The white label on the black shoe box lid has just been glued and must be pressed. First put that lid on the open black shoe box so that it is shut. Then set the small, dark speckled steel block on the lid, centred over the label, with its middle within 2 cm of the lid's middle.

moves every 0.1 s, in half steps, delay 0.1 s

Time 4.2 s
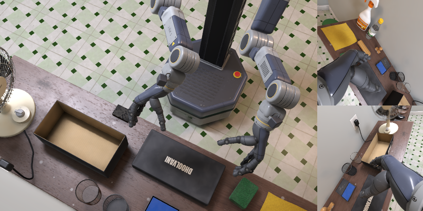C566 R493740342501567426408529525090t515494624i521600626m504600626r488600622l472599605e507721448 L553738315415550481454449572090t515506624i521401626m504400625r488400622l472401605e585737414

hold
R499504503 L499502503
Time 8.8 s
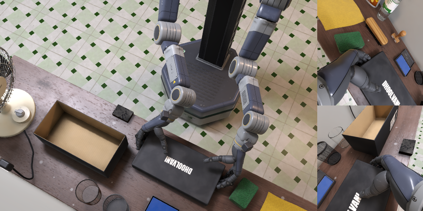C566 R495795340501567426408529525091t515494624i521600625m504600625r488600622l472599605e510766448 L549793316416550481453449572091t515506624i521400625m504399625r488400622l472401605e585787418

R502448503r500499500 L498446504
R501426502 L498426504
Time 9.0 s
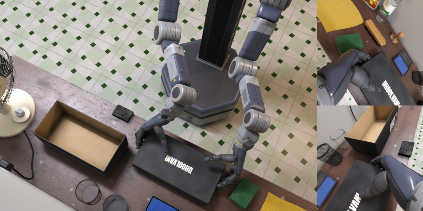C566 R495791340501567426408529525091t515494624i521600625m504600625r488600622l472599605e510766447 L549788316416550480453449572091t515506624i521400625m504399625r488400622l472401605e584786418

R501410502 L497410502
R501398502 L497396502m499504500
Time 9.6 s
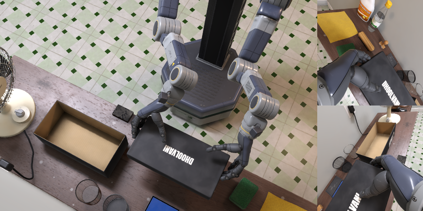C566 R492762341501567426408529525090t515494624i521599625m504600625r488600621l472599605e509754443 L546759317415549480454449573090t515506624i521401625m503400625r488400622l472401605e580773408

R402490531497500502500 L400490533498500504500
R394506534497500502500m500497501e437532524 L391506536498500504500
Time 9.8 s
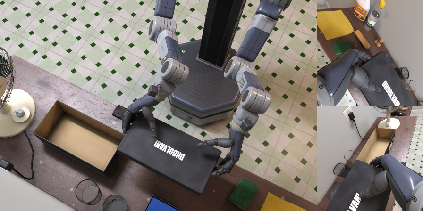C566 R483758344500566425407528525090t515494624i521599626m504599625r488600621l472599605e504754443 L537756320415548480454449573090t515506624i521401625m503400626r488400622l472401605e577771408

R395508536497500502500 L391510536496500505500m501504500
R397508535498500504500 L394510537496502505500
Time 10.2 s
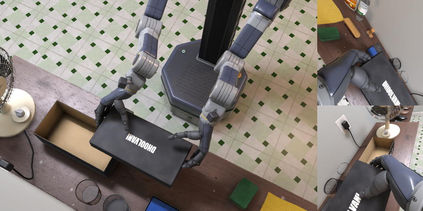C566 R460760350498565424407526524090t515494624i521599626m504600626r488600621l472599605e492761449 L514759327414546479455450574090t515506624i521401625m504401625r488400622l472401605e569772415

R397508535 L393508535496500505500
R402506531497500502500r500501500 L399508534
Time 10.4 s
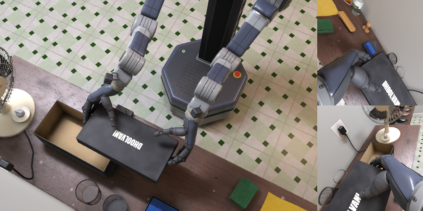C566 R448761354498563423406526524090t515494624i521599626m504600626r488600621l472599605e487763452 L503760330413545478455450575090t515506624i521401625m504401625r488400622l472401605e565772418

R414508529498500504500i499499500r500501500 L409508532498500504500
R430508524m500496500r500500501 L427504526498500504500
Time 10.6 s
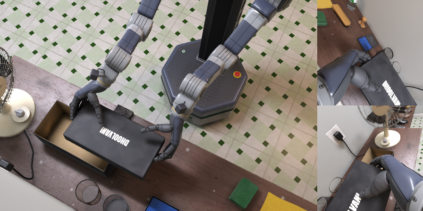C566 R438761357497563422406525524090t515494624i521599626m504600626r488600621l472599605e483765455 L492761333413544478456451575090t515506624i521401625m504401625r488400622l472401605e561771420

R446504519498500501500r500499500e473498517 L443504521498502504500
R465500512i500499500r500499500 L460502515
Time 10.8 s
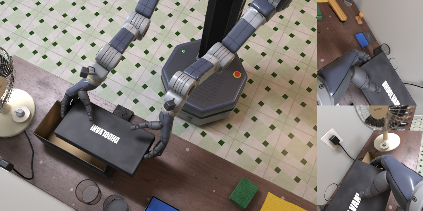C566 R430762359496562422406524524090t515494624i520599625m504600626r488600622l472599605e480765457 L485762336413543477456451575090t515506624i521401625m504400625r488400622l472401605e559769422

R480500510 L476500510
R493500504
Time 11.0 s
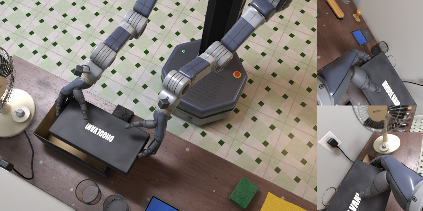C566 R427762360496562422406524524090t515494624i521599625m504600625r488600622l472599605e477765458 L481762337412542478457451576090t515506624i521401625m504400625r488400622l472401605e557768422

Rm500496500
hold
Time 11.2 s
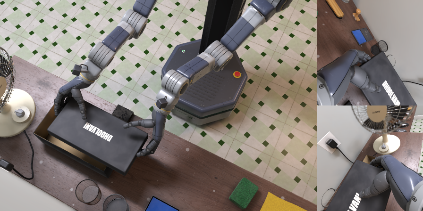C566 R426762361496562422406524524090t515494624i521599625m504599625r488600622l472599605e477765459 L480762337412542478457451576090t515506624i521401625m504400625r488400622l472401605e557768422

hold
R495500503 L491498505m499504500
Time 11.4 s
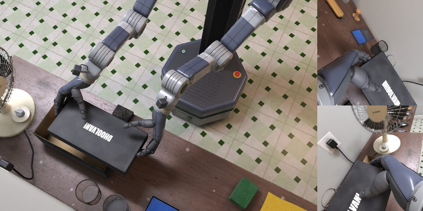C566 R426762361496562422406524524090t515494624i521599625m504599625r488600622l472599605e477765458 L480762337412542478457451576090t515506624i521401625m504400625r488400622l472401605e557768423

R485500507i501499501 L479498508
R471502510 L467500511
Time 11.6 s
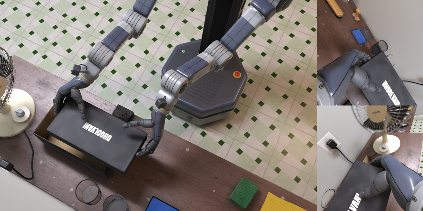C566 R424762361496562422406524524090t515494624i521599625m504599625r488600622l472599605e477765459 L479763338412542478457451576090t515506624i521401625m504401625r488400622l472401605e557768423

R459504513498500501500 L457502514498500501500
R453506515 L449504517i499500500
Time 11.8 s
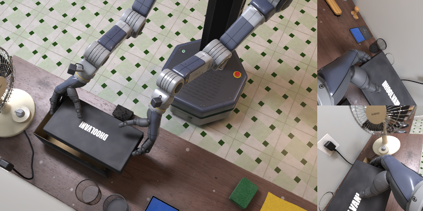C566 R421763362496562422406524524090t515494624i521599626m504599625r488600622l472599605e475764459 L475763339412542477457451576090t515506624i521401625m503401625r488400622l472401605e555766423

R453510515i500499500 L449504517
R459510513 L457506514m501504501
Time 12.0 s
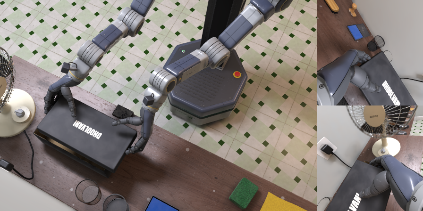C566 R415764364496562421406524524090t515494624i521599626m504599625r488600622l472599605e474764460 L469764340412542477457452576090t515506624i521400625m503401625r488400622l472401605e553764423

R471512510 L467508511i500501500
R484514505 L481514507
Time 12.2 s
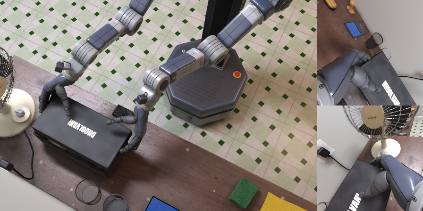C566 R410765365496562421406524524090t515494624i521599626m504599625r488600622l472599605e472763461 L465765341412542477457452576090t515506624i520400625m504400625r488400622l472401605e552761424

R496516500 L493514504i501501500
R499514498i499499499 L496512500m500505501
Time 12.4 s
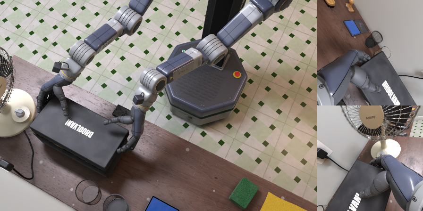C566 R408767365496562421406524524090t515494624i521599626m504599625r488600622l472599605e471763462 L463767342412542477457452576090t515506624i520401625m504400625r488400622l472401605e551760424

R497510499 L495508499
R495504499 L492502498
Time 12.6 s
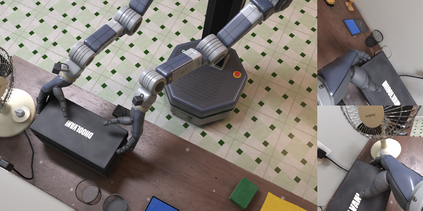C566 R408768365496562421406524524090t515494624i521599625m504599625r488600622l472599605e471764462 L462768341412542477457452576090t515506624i521401625m504400625r488400622l472401605e551760424

R493500497 L490500499
R495504496502498496500i500499501 L492498498502500499500
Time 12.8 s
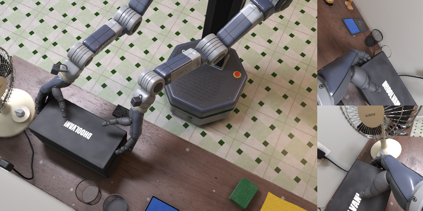C566 R407768365496562421406524524090t515494624i521599625m504599625r488600622l472599605e471763462 L461769341412542477457452576090t515506624i521401625m504401626r488400622l472401605e551759424

R499510494503498493500 L493500497505500497500
R501516495505500492500 L496504498506500494500
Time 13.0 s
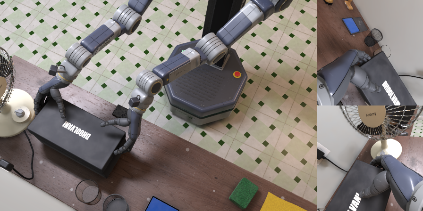C566 R406769364497563422406525524090t515494624i521600625m504600625r488600622l472599605e471762461 L460769341413544477456451575090t515506624i521401625m504401626r488400622l472401605e550757423

R501520495506500491500 L499508498506500494500m500505500
R505524497505500492500 L500512500506500494500
